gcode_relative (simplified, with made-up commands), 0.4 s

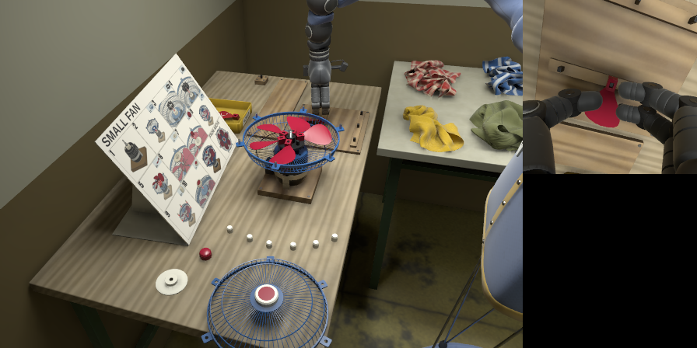R 677 -415 59, -6 -1 -100, -34 94 1, 17, tips 0 -20 159, 15 19 160, -15 19 160. Base. Camera 316 779 782, 34 -70 -62, -91 -41 -4

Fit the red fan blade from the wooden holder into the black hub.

G91 G1 X-2.8 Y-0.1 Z0.2 A-0.3 B0.1 C-1.4 S16.7
